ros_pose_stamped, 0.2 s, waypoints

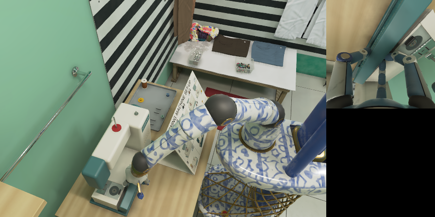R 585 232 83, 26 -11 -96, 95 -15 28, 28, tips 0 -33 147, 11 13 142, -11 12 143. Base. Camera 391 650 1102, 9 -63 -77, -99 -13 -1
pose: {position: {x: 0.5848, y: 0.2320, z: 0.0833}, orientation: {x: 0.754, y: 0.641, z: 0.063, w: 0.130}}
gripper: {position: 0.0280}
thumb: {thumb_x: 0.0000, thumb_y: -0.0329, thumb_z: 0.1470}
index: {index_x: 0.0109, index_y: 0.0125, index_z: 0.1421}
middle: {middle_x: -0.0114, middle_y: 0.0119, middle_z: 0.1427}
base: {forward: 0.0000, left: 0.0000, turn_left: 0.000}

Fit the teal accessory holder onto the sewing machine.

pose: {position: {x: 0.5844, y: 0.2301, z: 0.0836}, orientation: {x: 0.754, y: 0.641, z: 0.065, w: 0.130}}
gripper: {position: 0.0132}
thumb: {thumb_x: 0.0000, thumb_y: -0.0177, thumb_z: 0.1419}
index: {index_x: 0.0106, index_y: 0.0033, index_z: 0.1400}
middle: {middle_x: -0.0083, middle_y: 0.0042, middle_z: 0.1398}
